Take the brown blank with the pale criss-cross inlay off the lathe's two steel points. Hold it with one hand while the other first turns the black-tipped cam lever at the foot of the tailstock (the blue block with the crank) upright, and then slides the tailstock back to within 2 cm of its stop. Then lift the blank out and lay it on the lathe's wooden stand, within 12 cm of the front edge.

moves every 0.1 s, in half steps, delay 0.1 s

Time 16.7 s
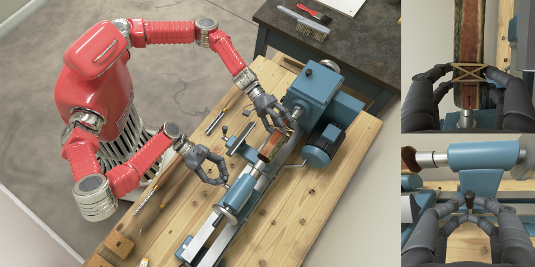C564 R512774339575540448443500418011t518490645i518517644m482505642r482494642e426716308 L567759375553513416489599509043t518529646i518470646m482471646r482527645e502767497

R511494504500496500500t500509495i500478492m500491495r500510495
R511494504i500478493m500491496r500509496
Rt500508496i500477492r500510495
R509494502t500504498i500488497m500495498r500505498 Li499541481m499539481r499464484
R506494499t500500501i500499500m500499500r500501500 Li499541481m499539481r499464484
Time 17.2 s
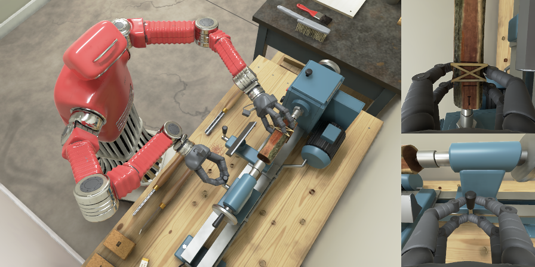C564 R513774339576540449444500417012t518491644i518519645m482506642r482494643e426717308 L567759375553513416489599508043t518529646i518470646m482471646r482527645e502767497

R503494495t500499500i500499500m500501500r500499500 Li499541481m499539481r499464484
R500496492i500499500 Li499541481m499539481r499464484
R496496493t500499499i500499499m500501499r500499499 Li499541481m499539481r499464484
R497496495498502500500i500501499 Li499541482m499539482r499464484
R499496494498504498500t500497499i500505499m500505500r500495500 Li499541482m499539482r499464484
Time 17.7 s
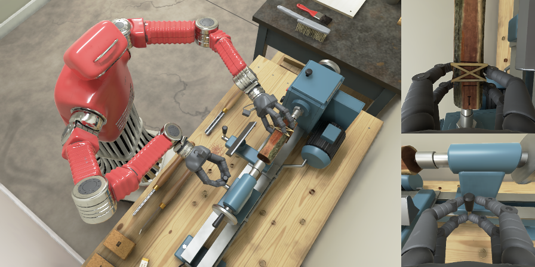C564 R513774338576540449444500417017t518486645i518519645m482507642r482492643e425717307 L567759375553513416489599508043t518529646i518470646m482471646r482527645e502767498

R500496492497506497500t500490501i500510501m500513503r500487503 Li499541481m499539481r499464484
R500496490497506497500t500484501i500513502m500518504r500482504 Li499541481m499539481r499464484
R500498492499506496500t500482501i500514501m500519503r500481503 Li499541481m499539481r499464484
R500498492499506496500t500487501i500514501m500517502r500483502 Li499541481m499539481r498464484
R500496492497506497500t500490500i500513500m500515501r500485500 Li499541481m499539481r498464484
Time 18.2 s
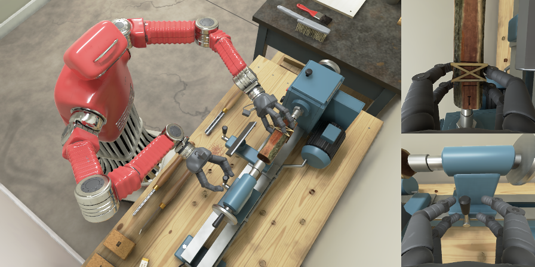C564 R513774335574537445440500420050t518468646i518534646m482526646r482473646e426717307 L567759375553513416489599508043t518529646i518470646m482471646r482527645e502767498

R500494492497506497500t500491500i500513500m500514500r500487500 Li498541481m498539481r498464484
R501496494497506497500t500490500i500512500m500513500r500487500 Li498541481m498539481r498464484
R500496492497506497500t500489500i500512500m500513500r500488500 Li498541481m498539481r498464484
R500496492498506498500t500489500i500512500m500513500r500488500 Li498541481m498539481r498464484
R500496492498506498500t500489500i500512500m500512500r500488500 Li498541481m498539481r498464484
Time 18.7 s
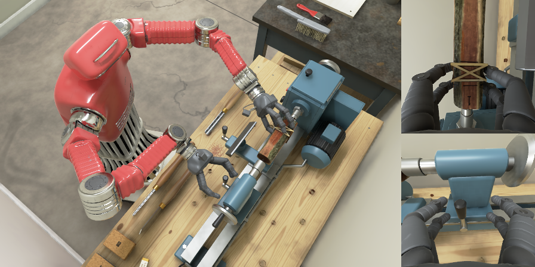C564 R514773333572534440436500423084t518453647i518553647m482546647r482454647e428717309 L567759375553513416489599508043t518529646i518470646m482471646r482527645e501767498

R503498493497506497500t500489500i500512500m500512500r500488500 Li498541481m498539481r498464484
R502498491497506497500t500488500i500511500m500512500r500488500 Li498541481m498539481r498464484
R502498489499506496500i500508500m500509500r500491500 Li498541481m498539481r498464484
R506498488500504498500t500494500i500504500r500494500 Li498541481m498539481r498464484
R511500487t500498500i500500499 Li498541481m498539481r498464484
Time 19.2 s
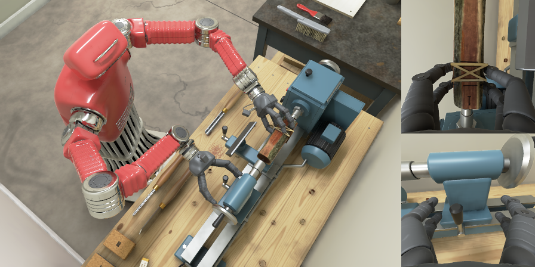C564 R515774330570531435432500427117t518436647i518570647m482563647r482437647e430717310 L567759375553513416489599508043t518529646i518470646m482471646r482527645e501767498

R515502486i500498500m500501500 Li498541481m498539481r498464484
R515502484i500497500 Li498541481m498539481r498464484
R515502484 Li498541481m498539481r498464484
R515502484i500497500 Li498541481m498539481r498464484
R513502487 Li498541481m498539481r498464484
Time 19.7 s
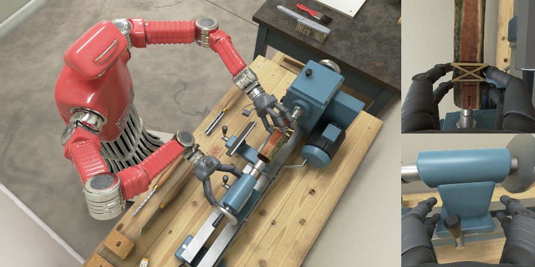C564 R520775325569531435432500427115t518435647i518566647m482565647r482435647e431719309 L567759375553513416489599508043t518529646i518470646m482472646r482527645e502767498

R510500490 Li498541481m498539481r498464484
R506498492t500503500i500498500m500497500r500503500 Li498541481m498539481r498464484
R499498494t500507500i500495500m500493500r500506500 Li498541481m498539481r498464484
R492496492t500510500i500492500m500490500r500509500 Li498541481m498539481r498464484
R484496485t500510500i500490500m500489500r500511500 Li498541481m498539481r498464484
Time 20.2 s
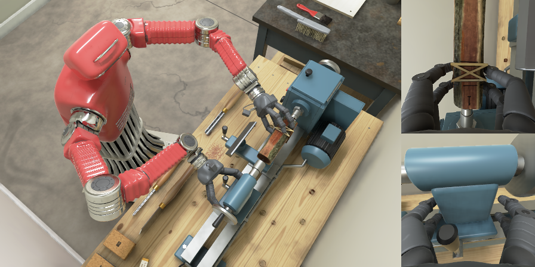C564 R521776323569531435432500427104t518440647i518561647m482559647r482440647e430719308 L567759375553513416489599508043t518529646i518470646m482471646r482527645e502767498

R478496474t500501500i500489500m500490500r500506500e472512476 Li498541481m498539481r498464484
R469498462t500498501i500495500m500495500r500501500e462516470 Li498541481m498539481r498464484
R461496454i500495500m500497500r500502501e451516466 Li498541481m498539481r498464484
R460496452t500512502i500491500m500491500r500515502e447518467 Li498541481m498539481r498464484
R465498455t501528502i500473498m500472497r500536502e453518472 Li498541481m498539481r498464484
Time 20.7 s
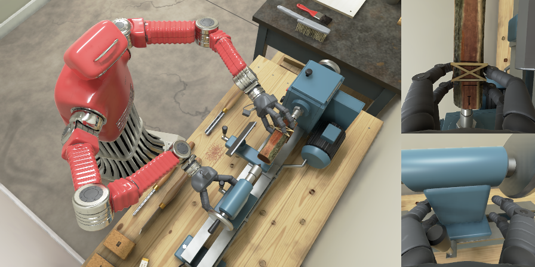C564 R515775315570531435432500427100t518432645i518549647m482548647r482434645e420722301 L567759375553513416489599508043t518529646i518470646m482472646r482527645e502767497

R468498460500502498500t501540500i500458492m500457491r500554497e457520473 Li498541481m498539481r498464484
R472498465t500540499i500460490m500457489r500556494 Li498541481m498539481r498464484
R475498471i500460490 Li498541481m498539481r498464484
R480498476 Li498541481m498539481r498464484
R483498479t500537499r500553494 Li498541481m498539481r498464484
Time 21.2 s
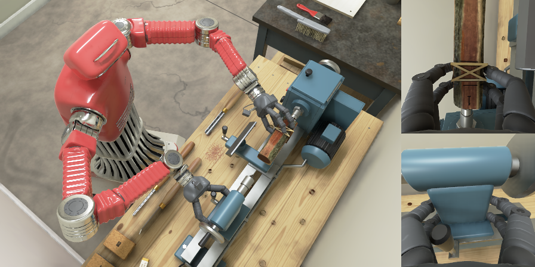C564 R509775308570530435432500426088t518438646i518543647m482544647r482439646e410726296 L567759375553513416489599509043t518529646i518470646m482472646r482527645e501767497

R486498485t500535500i500463492m500461491r500550496 Li498541481m498539481r498464484
Rt500533500i500466493m500463492r500547497 Li498541481m498539481r498464484
Rt500531500i500468494m500465493r500544497 Li498541481m498539481r498464484
Rt500530501i500469495m500467494r500543498 Li498541481m498539481r498464484
Rt500529501m500468494r500541498 Li498541481m498539481r498464484
R495498497t500515502i500484499m500483499r500521502 L496494501i498541481m498539481r498464484
R498498500t500500499i500499500m500499500r500500501 L493494497i498541481m498539481r498464484
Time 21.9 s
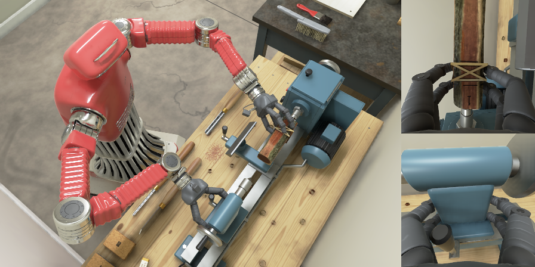C564 R508775306570530435432500427089t518438646i518544647m482545647r482439646e409727295 L567759375553513416489599509043t518529646i518470646m482472646r482527645e501767497

R501498504t500499500i500500499m500501500r500499500 L490492494i498541481m498539481r498464484
R503498505t500499500i500500499 L485490489i498541481m498539481r498464484
R504498507r500499500 L481480496500500502500i498541481m498539481r498464484
R504496507t500499500i500499500m500499500 L478464513503500505500i498541481m498539481r498464484
R498494511t500496500i500502501m500502500r500495500 L474448531509500512500i498541481m498539481r498464484
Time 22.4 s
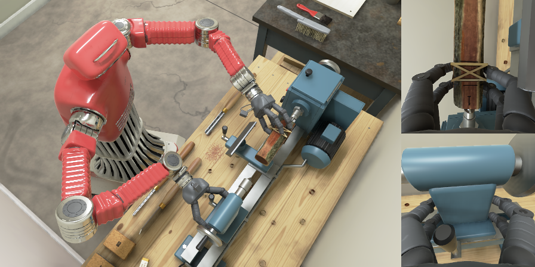C564 R509776307569530434431500428096t518437646i518549646m482550647r482437646e411726296 L564755375553515416487599510043t518529646i518470646m482472646r482527645e502765498

R491490516t500496500i500510501m500509500r500493500 L465440543515500519500i498541481m498539481r498464484
R484486520i500516500m500515499r500493500 L452440550518502525500i498541481m498539481r498464484
R475482524500500502500t500502501i500515499m500515499r500497500 L437452555521502528500i498541481m498539481r498464484
R471480527503500505500t500504501i500507499m500507500r500501500 L425468558523502528500i498541481m498539481r498464484
R468476530505500505500i500500499m500500501 L415486558523504528500i498541481m498539481r498464484
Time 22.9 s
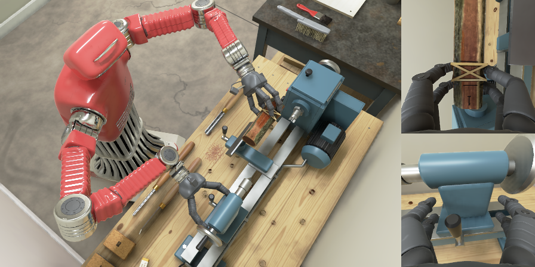C564 R505773312569532435431499427114t518435646i518565647m482566646r482431646e410724297 L550744389546540421467591526043t518529646i518470646m482472646r482527645e499747509

R468470530506500507500i500498500m500497500r500503500 L411498557521504528500i498541481m498539481r498464484
R466468530509500510500 L408500556521504528500i498541481m498539481r498464484
R464464531509500514500i500499500m500499500r500503500 L408504556523504528500i498541481m498539481r498464484
R464464531509500514500 L414510553523504528500i498541481m498539481r498464484
R470466529509500512500r500503500 L422520545523504530500t501473490i498541481m498539481r498464484
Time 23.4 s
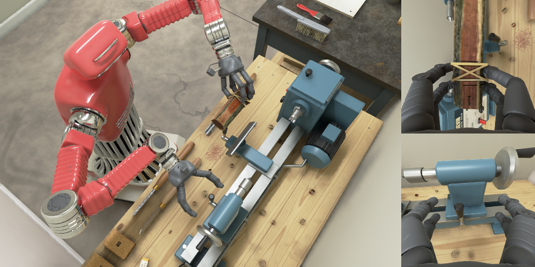C564 R496765320565544438432498427110t518437647i518563646m482563647r482435646e404718298 L526746404530565430448573545043t518529646i518470646m482472646r482527645e495740519

R475472524509502510500 L438532535525504529500i498541481m498539481r498464484e493486506
R483480514506502507500 L455548520525504529500i498541481m498539481r498464484e502494489
R491490506 L471562509525504529500i498541481m498539481r498464484e509506477
L484572500525506529500i498541481m498539481r498464484e515514468
L494578493525506529500i498541481m498539481r498464484
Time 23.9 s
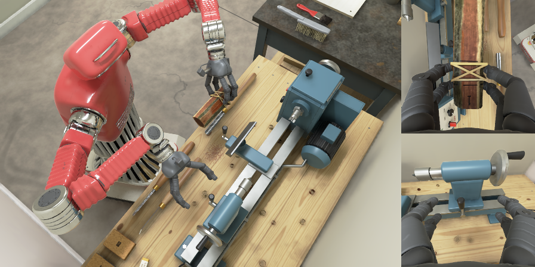C564 R492762324562550439431498427109t518437647i518563646m482563647r482437646e402715300 L514761409508584447434545561043t519529646i518470646m482472646r482527645e496740516

L500584490525506527500i498541481m498539481r498464484
L499584488525506527500i498541481m498539481r498464484
L499584488524504525500i498541481m498539481r498464484
R498496500 L503584485521504522500i498541481m498539481r498464484
L509582484519502518500i498541481m498539481r498464484
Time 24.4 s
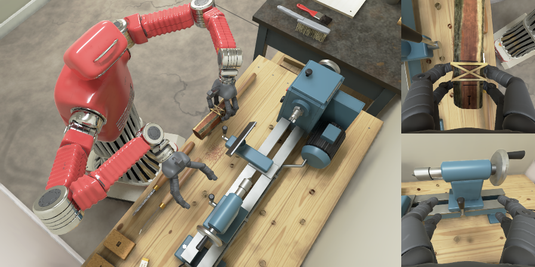C564 R492762324562550439431498427109t518437647i518563646m482563647r482437646e402715300 L514783407486593466431515570043t519529646i518470646m482472646r482527645e500746505

L512578483513500513500i498541481m498539481r498464484e508530455
L512564483508500508500i498541481m498539481r498464484
L511550485505500505500i498541481m498539481r498464484
L508532490503500503500i498541481m498539481r498464484
L501512496i498541481m498539481r498464484
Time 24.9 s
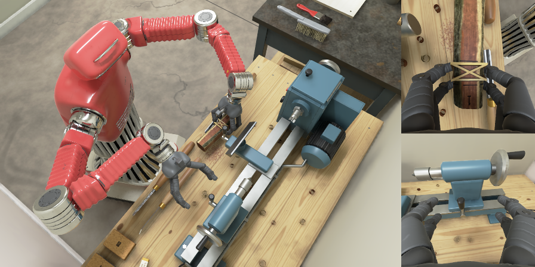C564 R492762324562550439431498427109t518437647i518563646m482563647r482437646e402715300 L517803403476594476430500572043t519529646i518470646m482472646r482527645e502755493

Li498541481m498539481r498464484
L498494502i498541481m498539481r498464484
Li498541481m498539481r498464484
Li498541481m498539481r498464484
L498496500i498541481m498539481r498464484
L498502500i498541481m498539481r498464484
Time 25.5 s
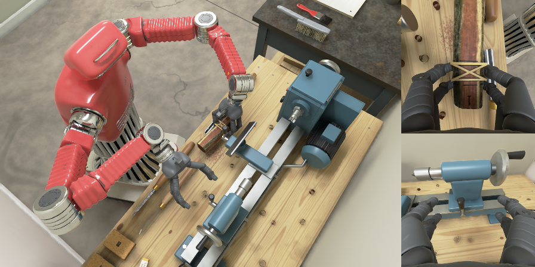C564 R492762324562550439431498427109t518437647i518563646m482563647r482437646e402715300 L517803403476594476430500572043t519529646i518470646m482472646r482527645e502756493

L500510500i498541481m498539481r498464485
L502520500i498541481m498539481r498464485
L502522498i498541481m498539481r498464484
L500520498i498541481m498539481r498464484
L500514500i498541481m498539481r498464484
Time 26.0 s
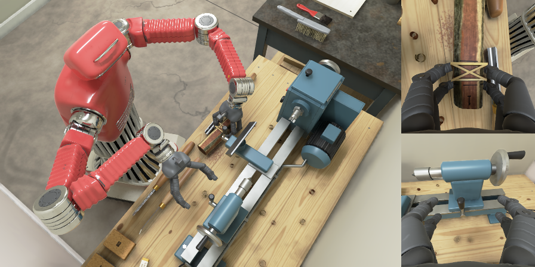C564 R492762324562550439431498427109t518437647i518563646m482563647r482437646e402715300 L518809402476594476430501572042t519529646i518470646m482472646r482527645e502759492

L498506500i498541481m498539481r498464484
L498506500i498541481m498539481r498464484
Lt500474491i498541481m498539481r498463484
Li498541481m498539481r498463484
L498496500500500500500i498541481m498539481r498463484
Li498541481m498539481r498463484
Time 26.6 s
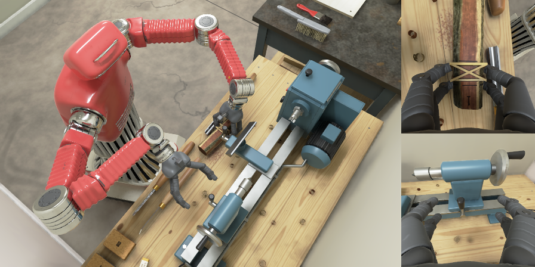C564 R492762324562550439431498427109t518437647i518563646m482563647r482437646e402715300 L518809402475594475430500572042t519528645i518470646m482472646r482527645e502759492

Li498541481m498539481r498463484
Li498541481m498539481r498463484
L498496500i498541481m498539481r498463484
Li498541481m498539481r498463484
Li498541481m498539481r498463484
Li498541481m498539481r498463484
Lt500475491i498539482m498537482r498465485
Lt500488497i499520494m499519494r499482495
Lt501500500i500500501m500500501r500499500
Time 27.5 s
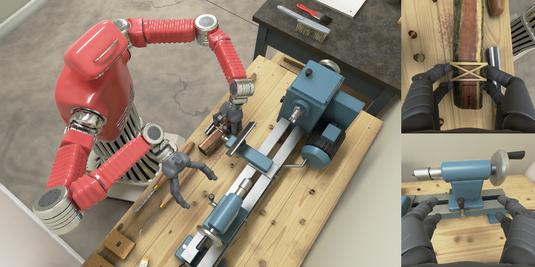C564 R492762324562550439431498427109t518437647i518563646m482563647r482437646e402715300 L518809402475594476430500572043t518529646i518470646m482472646r482527645e502759492

Lt500501500m500499500r500500501
Li500499500r500501500
Lt500501500m500500499
Lt500501500i500500499r500500499
Lt500504500i500498499m500497500r500503500
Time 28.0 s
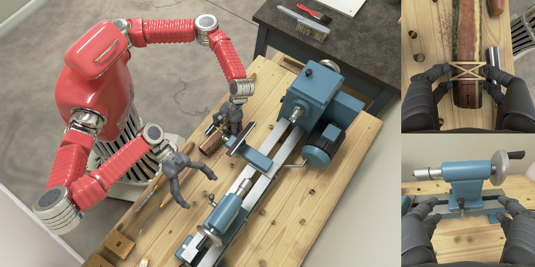C564 R492762324562550439431498427109t518437647i518563646m482563647r482437646e402715300 L518809402475594476430500572049t519531646i518466646m482470646r482530646e502759492

Lm500496500
Lt500502500m500497500
Lt500499500m500499500r500500499
L500498500t500503500i500497500m500496500r500505500
L502496502t500507501i500494501m500493501r500508501
L505484505r500508501
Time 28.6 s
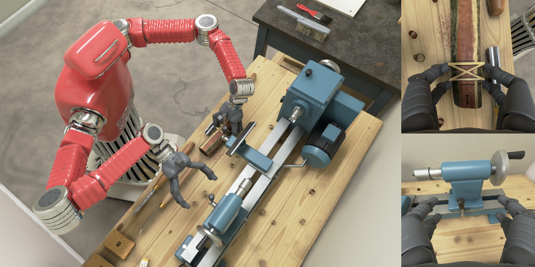C564 R492762324562550439431498427109t518437647i518563646m482563647r482437646e402715300 L518809402475594475430500572054t519534646i518464646m482466646r482533646e502759492

L508466508i500497501
L509448514i500499500m500498500
L508436519
L506428525
L501424533
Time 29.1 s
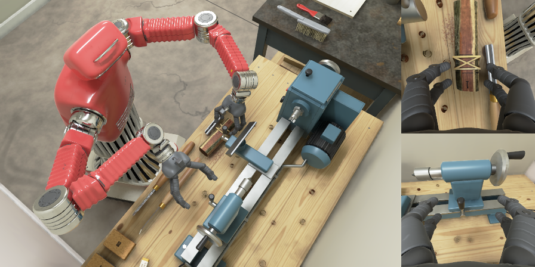C564 R492762324562550439431498427109t518437647i518563646m482563647r482437646e402715300 L521798406475594475430500572065t519541647i518459647m482459647r482540646e501753494

L499428533
L498440527
L498460517
L497480507502500500500
hold
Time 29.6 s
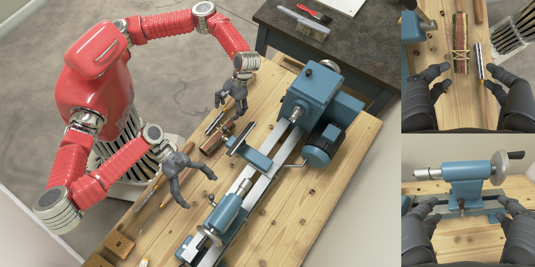C564 R492762324562550439431498427109t518437647i518563646m482563647r482437646e402715300 L521783412475594475430500572065t519541647i518459647m482459647r482540646e500747498

hold
hold
hold
hold
hold
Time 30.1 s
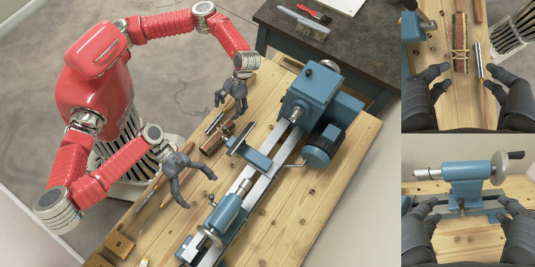C564 R492762324562550439431498427109t518437647i518563646m482563647r482437646e402715300 L521783412476594476430500572065t519541647i518459647m482459647r482540646e500747498

hold
hold
hold
hold
hold
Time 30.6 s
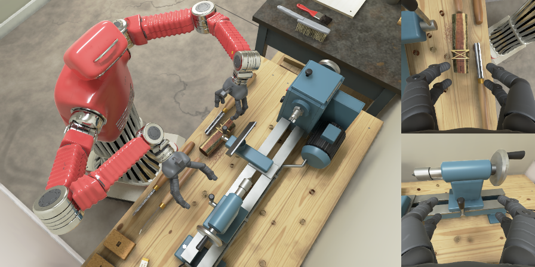C564 R492762324562550439431498427109t518437647i518563646m482563647r482437646e402715300 L521783412476594476430500572065t519541647i518459647m482459647r482540646e500747498

done
